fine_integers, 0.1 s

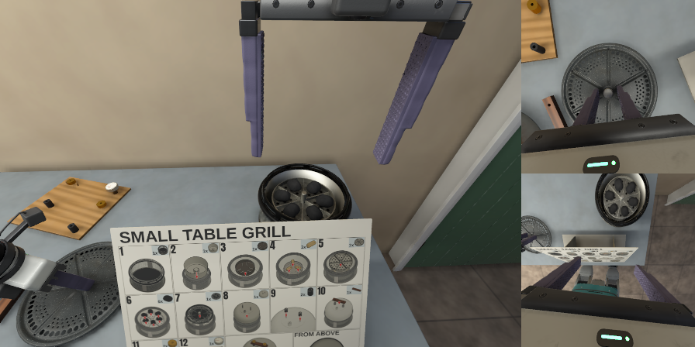R 371 -36 418, 0 0 -100, 0 -100 0, 128. L 346 458 31, 27 -3 -96, -12 -99 0, 42. Base. Camera 155 9 552, 77 8 -63, 10 -99 0
37089,-3573,41843,31412,3,-8,12800,34575,45790,3066,30886,-1849,4328,4244,0,0,0

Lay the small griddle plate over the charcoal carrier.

37085,-3576,41847,31413,3,-8,12800,34567,45793,3092,30891,-1851,4335,244,1,-4,-3
